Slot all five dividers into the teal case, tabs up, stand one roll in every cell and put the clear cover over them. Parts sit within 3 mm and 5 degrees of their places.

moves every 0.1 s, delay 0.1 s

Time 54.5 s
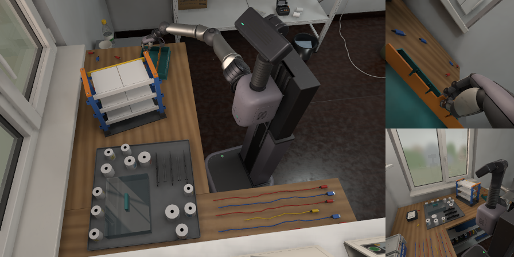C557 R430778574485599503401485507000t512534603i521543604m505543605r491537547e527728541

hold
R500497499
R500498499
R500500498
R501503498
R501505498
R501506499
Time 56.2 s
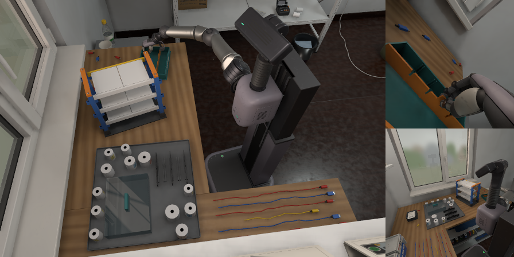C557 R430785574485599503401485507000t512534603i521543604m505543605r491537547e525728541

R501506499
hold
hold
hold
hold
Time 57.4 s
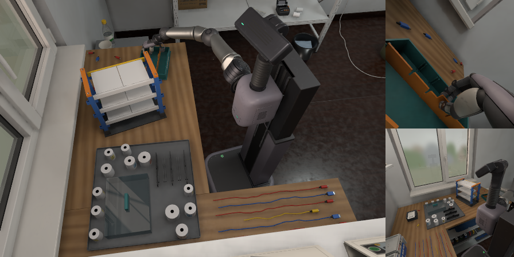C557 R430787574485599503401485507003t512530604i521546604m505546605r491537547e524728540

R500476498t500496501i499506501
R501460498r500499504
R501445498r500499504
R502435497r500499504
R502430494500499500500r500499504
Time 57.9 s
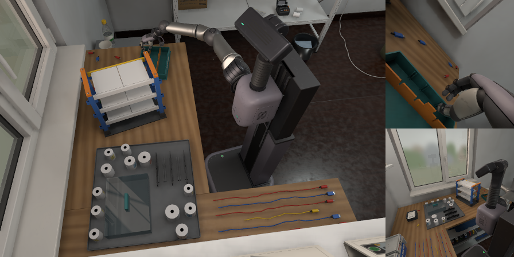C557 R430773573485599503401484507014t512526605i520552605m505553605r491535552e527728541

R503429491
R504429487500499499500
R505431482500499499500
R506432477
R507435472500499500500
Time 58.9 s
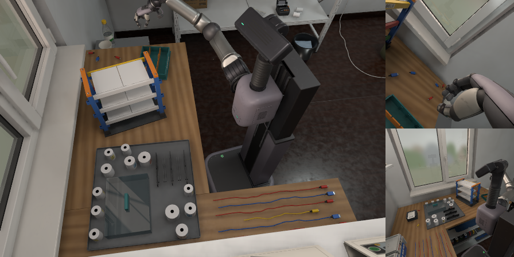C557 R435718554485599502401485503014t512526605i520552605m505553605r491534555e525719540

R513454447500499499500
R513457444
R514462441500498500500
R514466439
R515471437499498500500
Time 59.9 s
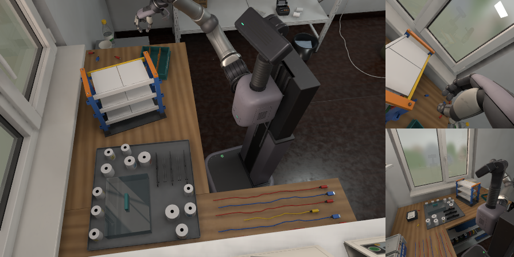C557 R446690505486599501401486500014t512526605i520552605m505553605r491534555e520703534

R516493431500498499500
R516496431
R517498431
R517501430500498500500
R517504430e488477474
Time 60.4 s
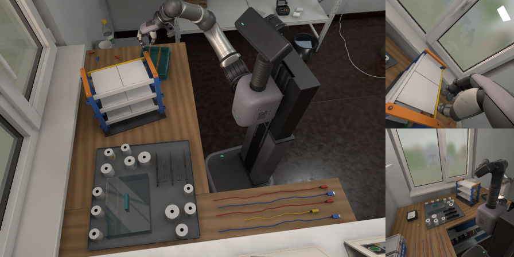C557 R453688476487599501401487498014t512526605i520552605m505553605r491534555e516694527

R516506431e487478472
R516509432499499499500e486479469
R516513432499498499500e487479467
R516517433e487481465
R516520434e488483463
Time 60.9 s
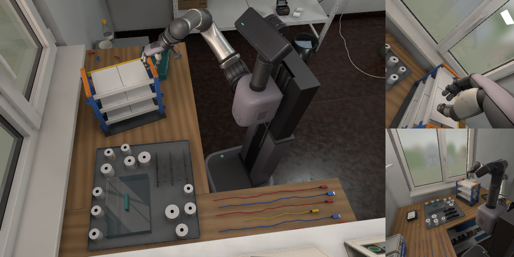C557 R460692448488599501401488496014t512526605i520552605m505553605r492534555e511684515

R516525435500498500500e488485461
R515528437e488487460
R514533439e487490459
R514537441499499500500e487493458
R514541444499498499500e487497457
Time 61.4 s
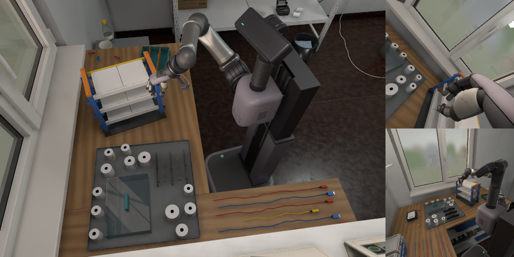C557 R466703421488599500401488494014t512526605i520552605m505553605r491534555e506678498

R513545447e487501457
R512548451e487504457
R511552454500498500500e488507458
R510556458e488511459
R510559463e488514461
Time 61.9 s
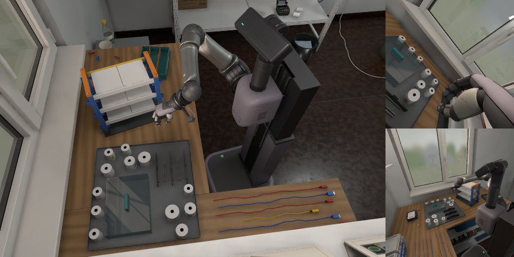C557 R471723400489599500401489492014t512526605i520552605m505553605r492534555e500678480

R509561468499499500500e488518463
R508563472499498499500e488520465
R506566478e488523468
R505567482e488526470
R504567487500499500500e488529473
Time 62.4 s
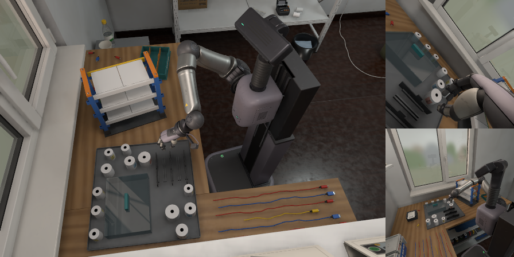C557 R474750388489599499401489490014t512526605i520552605m505553605r491534555e495685464

R503566491500498500500e489530476
R502558495e491527481
R502548498e493523485
R501534499
R501522500
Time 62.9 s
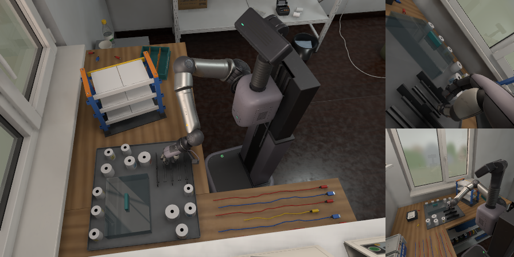C557 R474775385490599499401490489014t512526605i520552605m505553605r491534555e491697455

R501511500
R501505500
hold
hold
hold
hold
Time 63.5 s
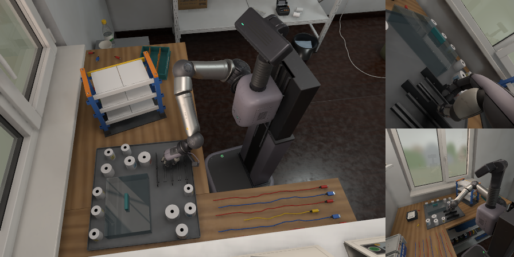C557 R474779385490599499401490488014t512526605i520552605m505553605r491534555e490700453

hold
hold
R500499501
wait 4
R501504500
R501510500
R501516500
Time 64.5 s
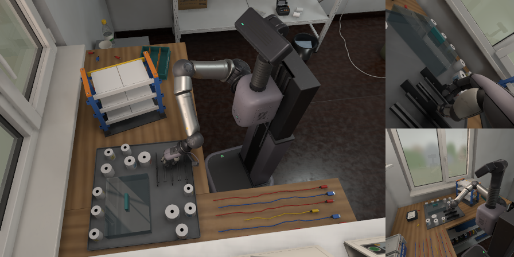C557 R474779385490599499401490489014t512526605i520552605m505553605r491534555e490700453

R500518499
R500516499499501500500
R500511500
hold
R501502500
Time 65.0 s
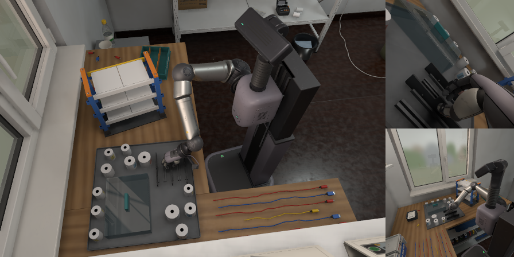C557 R474786385490599499401490489014t512526605i520552605m505553605r491534555e490703451

hold
hold
hold
Rt500505500i500496500m500496500
R500501500i500495500
Rt500506500i500495500m500496500
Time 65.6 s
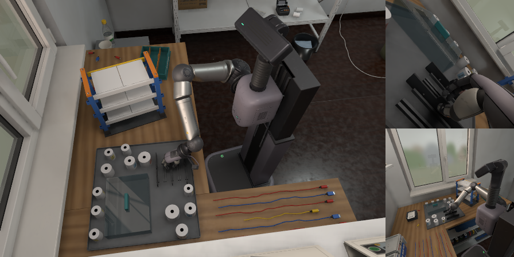C557 R474786385490599498401490489013t512526605i520552605m505552605r491534555e490703450

Rt500505500i500494500m500495500
Rt500505500i500494500
R501499500t500505500i500495500m500495500
Rt500502499i499498499m500499500
Rt502517493i497491496m499494496r500500499
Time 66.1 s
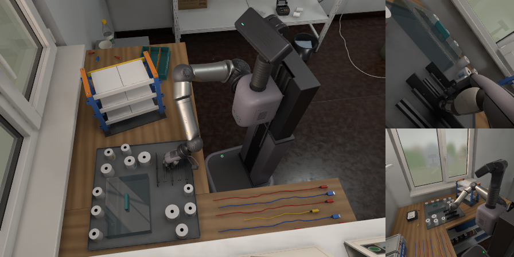C557 R474787385490599498401489489000t512532605i521545606m505546605r492534555e490704450

Rt504530483i496485492m499488492r500500497
R501498500t506539474i495482489m498484489
R501489500t507537476i496481489
R501477500i498479489m501483490r500500498e501489508
R500460500t506535477r500500498e503481513
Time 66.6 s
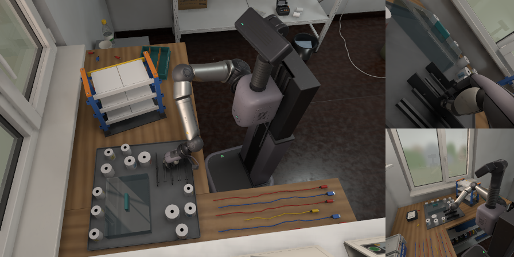C557 R474786385490599498401490489000t512535604i519544606m505545604r492534553e490703451

R500445500i494480489r500500498e506473517
R501435500500501500500e509468519
R502430501500502500500m498483489r500500498e511468519
R501429504500504500500e513469519
R500428508500505500500e514471520
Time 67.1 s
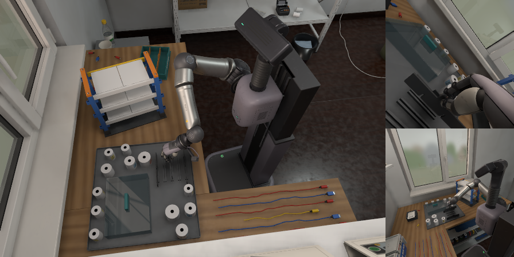C557 R474764385490599498401489490000t512535604i521544605m505545605r492534550e492692457

R498430514500506500500r500501498e514472523
R498431519500506500500e514475525
R497434526500507501500e513477529
R496436531500507501500e514479531
R494439537500507501500r500501499e513482534
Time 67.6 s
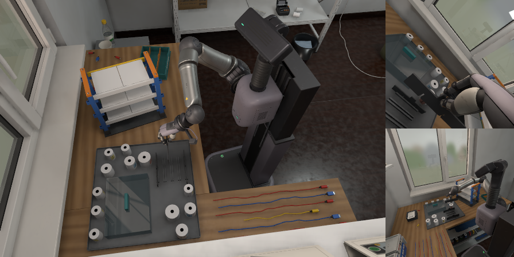C557 R473735391489599499401489499000t512535604i521543605m506545605r492535547e498681467

R493443542500508500500e514485536
R492447547501508500500e513489538
R492451550501508500500e513492539
R491455554501508501500e513495540
R491459557500509501500e513498541
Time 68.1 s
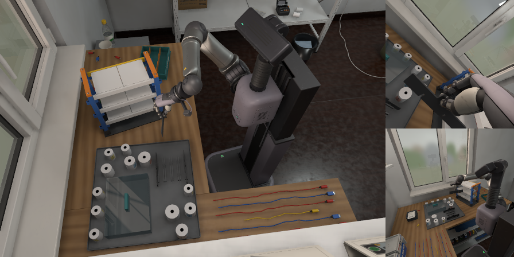C557 R470711409489599500401489510000t512535604i521543605m506545605r491536547e504675483

R490464560500509501500e514501542
R490468562500510500500e513504541
R489472564501510500500e513507540
R489476565501510500500e513510539
R489479566500510501500e513513538
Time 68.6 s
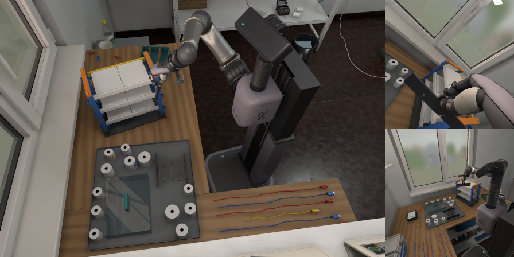C557 R465696434488599501403488523000t512535604i521543605m506545605r491536547e509676500

R489483567500510501500e513515537
R489486568500511500500e512517535
R489489568501511500500e511518533
R489492568501511500500e511520531
R489495568501511501500e511521529
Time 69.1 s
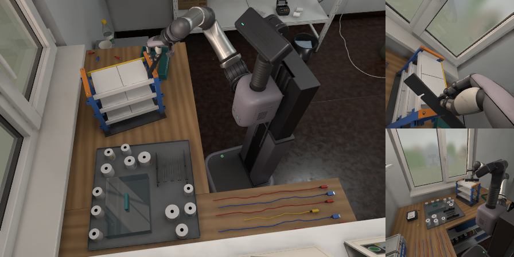C557 R460689463488599503408488537000t512535604i521543605m506545605r491536547e514682516

R488498569501512501500e511522527
R488500569501512501500e510523524
R488502569500513500500e509523522
R488504568500513500500e508523520
R488507568500513500500e507523518
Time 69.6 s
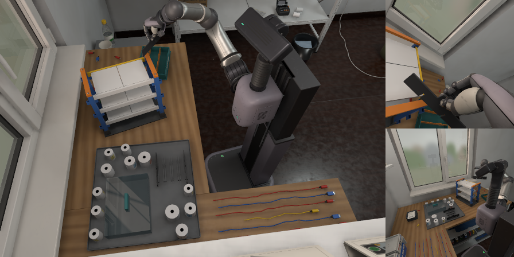C557 R455688493488599505415487552000t512535604i521543605m506545605r491536547e519691527

R489510568501513501500
R489514567501514501500
R489516567501514501500
R488520565501514500500e502525511
R489524565501514500500e499524509
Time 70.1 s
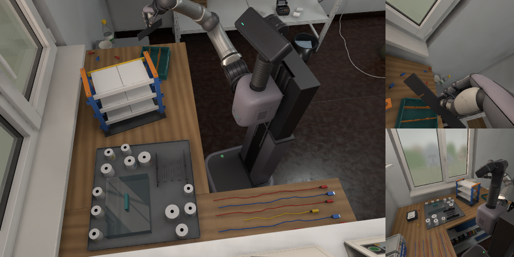C557 R450693522488599507427486567000t512535604i521543605m506545605r491536547e521701534

R489528563501515500500t506535478m498482488
R490531562501516501500
R490535559501516501500
R490540556501516501500
R491544552501516500500
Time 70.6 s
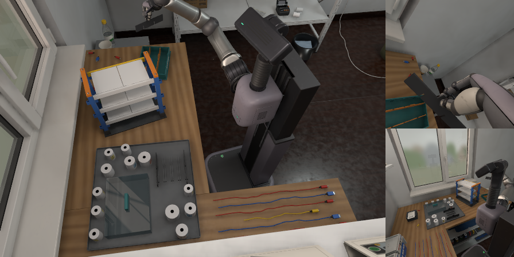C557 R445705549490599510443486581000t512535604i521543605m505545605r491536547e522710537

R492548549501517500500
R492552545501517500500
R493556541501518501500
R494559535501518501500
R495562530501519501500
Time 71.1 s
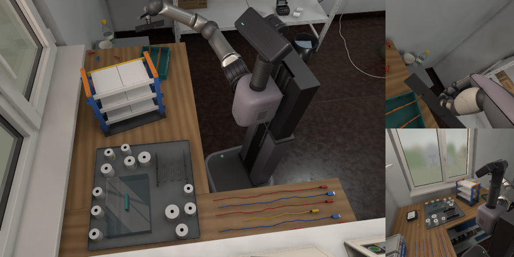C557 R441726570493599513465485592000t512535604i521543605m505545605r491536547e522716539

R496565524501519500500
R497567519501520500500
R498567512501520501500
R499566507501519501500
R500558503501513501500
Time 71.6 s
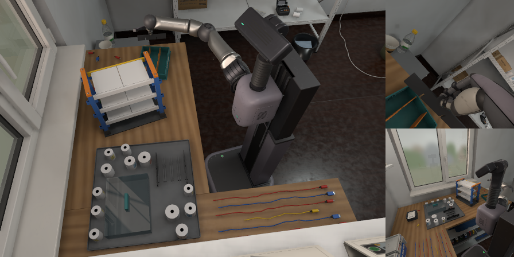C557 R439754580497599515492484598000t512535604i521543605m505545605r491536547e518718537

R501548501
R501533500500503500500
R502522499
hold
R501504499
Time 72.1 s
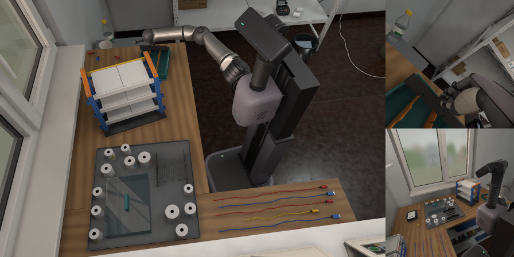C557 R439773582499599516504484599000t512535604i521543605m505545605r491536547e512720533

R500500499
hold
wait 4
R501498498
hold
hold
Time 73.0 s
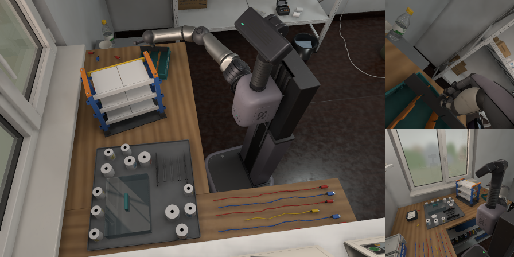C557 R439774581499599516504484599000t512535604i521543605m505545605r491536547e512720533

hold
R501499499500501500500
R501499499500502499500
R500500499499505497500
R500500499499506496500
R500500499499506496500
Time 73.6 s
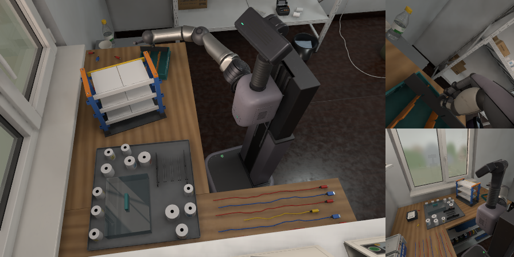C557 R439774581500599516506484599000t512535604i521543605m505545605r491536547e510719532

R500500499500505497500
R501503499
R501505499
R501508499
R501508499
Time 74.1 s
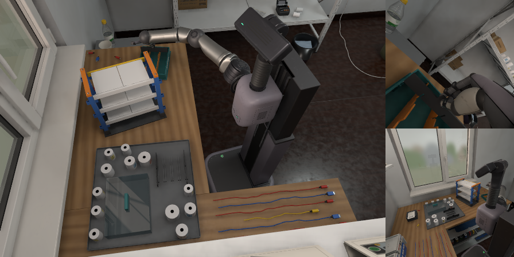C557 R439776581505599515512484598000t512535604i521543605m505545605r491536547e505720528

hold
R501502499
hold
hold
hold
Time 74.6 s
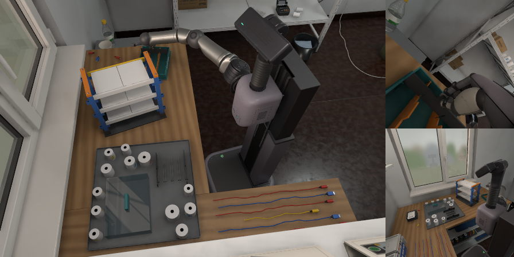C557 R439778581505599515512484598000t512535604i521543605m505545605r491536547e505721528

Ri494480488
R501498499500500499500
hold
R501500499
R501503499
R501505500
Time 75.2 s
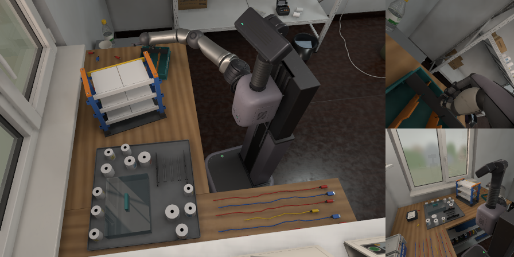C557 R439778581506599515512484598000t512535604i520544605m505545605r491536547e504721528

R501507499
R501509500
R500500500
hold
hold
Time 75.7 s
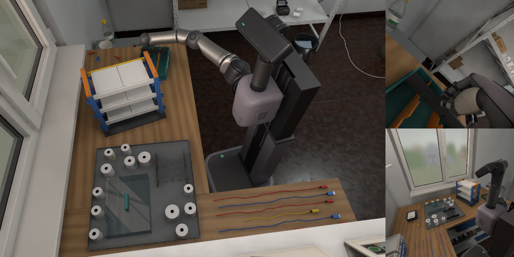C557 R439778581506599515512484598000t512535604i519544605m505545604r491536547e504721527

R501500500
hold
hold
R502499500
R502499500499499500500
R502498500
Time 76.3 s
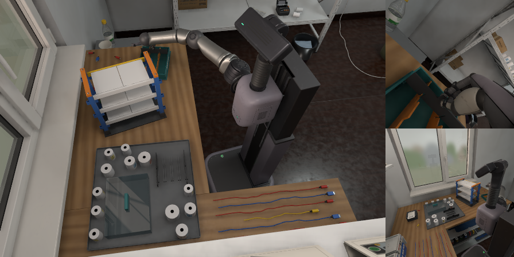C557 R439778581506599515512484598000t512535604i519544605m505545604r491536547e504721527

R501497499499498500500
R501498499
R500499499499499500500
hold
hold
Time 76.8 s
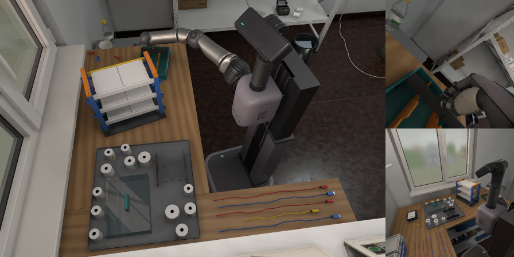C557 R439778581506599514510486598000t512535604i519544605m505545604r491536547e505720528

R501499499
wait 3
R501500499
R501502499501500501500
R501504499
R502505499
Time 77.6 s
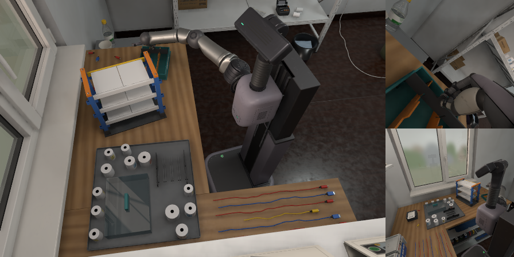C557 R439779581505599514510486598000t512535604i519544605m505545604r491536547e505721528

R501506499
R501506499
R501506499
R501506499
R501506499
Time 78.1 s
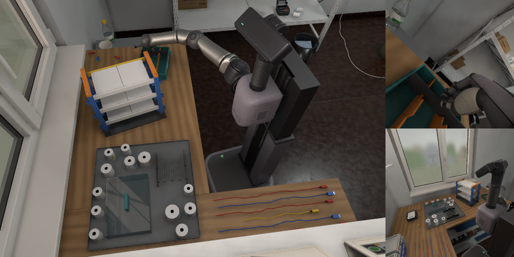C557 R439782581505599514510485598000t512535604i519544605m505545604r491536547e505722528

R501506499t505534478i495480489
R501506499
R500506499
R500506499
R501506499
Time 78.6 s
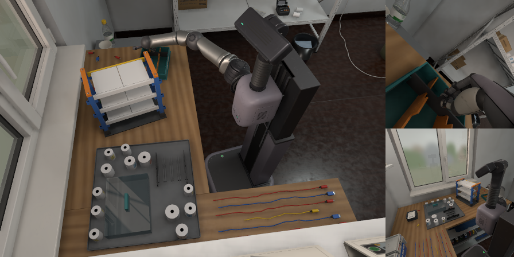C557 R439785581505599514510485598000t512535604i520544605m505545604r491536547e504723527

R501506499
R501504499
R501502499
hold
hold
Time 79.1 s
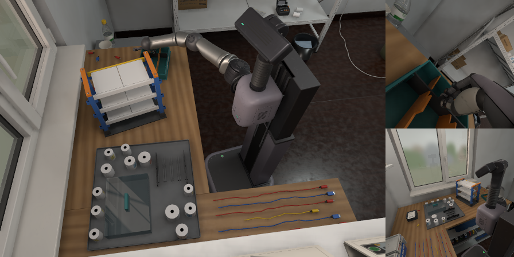C557 R439787581505599514510485598000t512535604i520544605m505545604r491536547e503724526

Rt503522489i497487494m499489493
R501499499t500504499i499498499m500498499
Rt500499500i500501500m500501500
Rt499498499i498503500m498503500
R500499500t499497500i499503500m499503500
R500498500t500494500i500506500m500506500r500499501
